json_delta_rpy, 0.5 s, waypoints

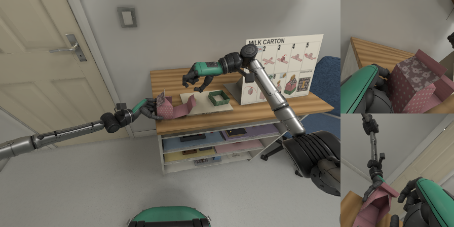R 545 -94 145, 4 47 -88, -5 88 47, 14, tips 18 26 106, 17 68 108, 6 43 74, -10 40 66, -22 40 59. L 537 26 31, 2 -91 -40, -99 5 -16, 45, tips 15 -7 124, 15 -91 126, 7 -43 70, -10 -41 62, -21 -40 56. Base. Head -2 41. Camera 138 -3 450, 67 -2 -74, -3 -100 0

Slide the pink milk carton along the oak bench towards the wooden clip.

{"right": {"position": {"x": 1.6, "y": 0.1, "z": -1.2}, "rotation": {"roll": 0.0, "pitch": 0.1, "yaw": 0.0}, "thumb": {"thumb_x": 0.0, "thumb_y": -0.5, "thumb_z": 1.0}, "index": {"index_x": -0.1, "index_y": 0.9, "index_z": 1.4}, "middle": {"middle_x": -0.1, "middle_y": 0.2, "middle_z": -0.1}, "ring": {"ring_x": 0.0, "ring_y": 0.0, "ring_z": -0.5}, "little": {"little_x": 0.2, "little_y": 0.0, "little_z": 0.0}}, "left": {"position": {"x": 1.2, "y": 0.1, "z": -1.0}, "rotation": {"roll": 0.0, "pitch": 0.1, "yaw": 0.0}, "grip": 0.45, "thumb": {"thumb_x": -0.1, "thumb_y": -1.0, "thumb_z": 0.0}, "index": {"index_x": 0.1, "index_y": 0.2, "index_z": 0.2}, "middle": {"middle_x": 0.0, "middle_y": 0.0, "middle_z": 0.8}, "ring": {"ring_x": -0.1, "ring_y": 0.0, "ring_z": -0.2}, "little": {"little_x": -0.2, "little_y": -0.2, "little_z": 0.0}}, "head": {"pan": -0.2, "tilt": 0.0}}
